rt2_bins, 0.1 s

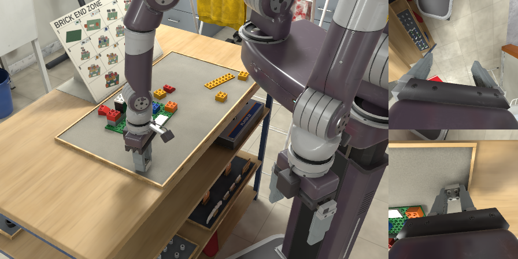R 410 -220 28, 0 0 -100, 76 65 0, 31. L 317 266 259, 0 0 -100, 0 100 0, 94. Base. Camera 713 592 832, -39 -68 -62, -87 49 1

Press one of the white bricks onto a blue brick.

0 126 124 138 128 128 128 198 128 128 128 128 128 128 0 128 128 128
